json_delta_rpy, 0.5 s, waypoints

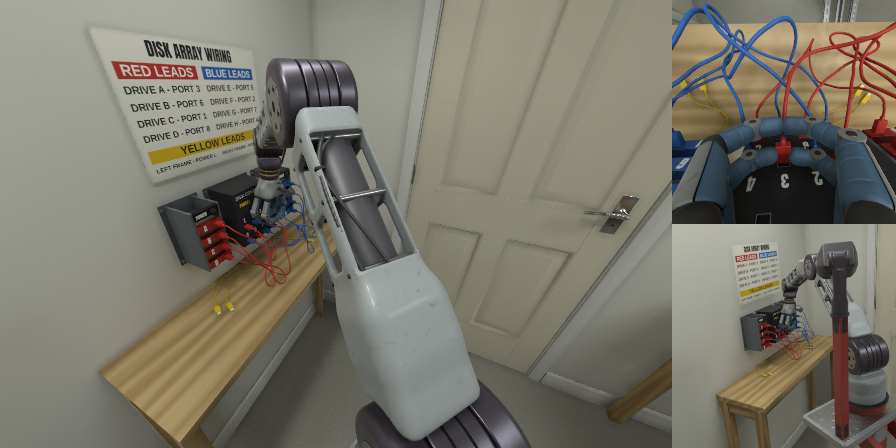R 944 -149 1018, 6 10 -99, -40 91 6, 0, tips 18 -7 131, 18 6 131, -18 13 130, -18 -15 131. Base. Camera 276 132 1414, 65 -56 -51, -65 -76 0

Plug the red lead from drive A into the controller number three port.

{"arm": {"position": {"x": 8.2, "y": 3.5, "z": 0.0}, "rotation": {"roll": -0.4, "pitch": 0.3, "yaw": 0.1}, "thumb": {"thumb_x": 0.1, "thumb_y": 17.7, "thumb_z": -14.8}, "index": {"index_x": 0.0, "index_y": -26.2, "index_z": -22.4}, "middle": {"middle_x": 0.0, "middle_y": -26.4, "middle_z": -18.5}, "ring": {"ring_x": 0.0, "ring_y": 28.1, "ring_z": -20.5}}, "base": {"forward": 0.3, "left": 0.1, "turn_left": 0.0}}
